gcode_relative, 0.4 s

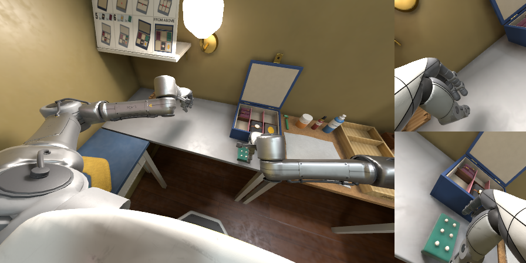R 514 -125 55, 1 -1 -100, 100 -5 2, 71, tips 9 -9 133, 16 110 135, 7 47 80, -11 43 71. L 633 222 133, 10 -1 -99, -99 12 -10, 17, tips 16 -34 134, 26 -67 136, 7 -67 135, -11 -43 71. Base. Camera 128 22 604, 60 17 -78, 28 -96 0

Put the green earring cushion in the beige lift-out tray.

T1 G91 G1 X0.2 Y-0.1 Z-22.6 A0.5 B0.2 C-0.3 S72.7
T2 G91 G1 X0.0 Y0.0 Z0.0 A0.0 B0.0 C0.0 S17.4
